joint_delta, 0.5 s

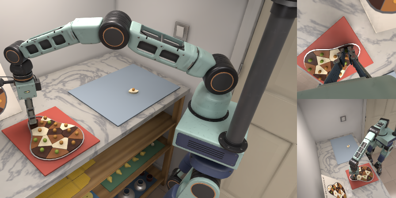R joints -25 66 -9 50 10 64 -37, 658 241 52, 0 0 -100, 80 -60 0, 12. Torso joints 424. Base. Camera -31 780 719, 29 -77 -56, -90 -42 10

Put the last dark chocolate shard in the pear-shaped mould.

R500507501503500490500488
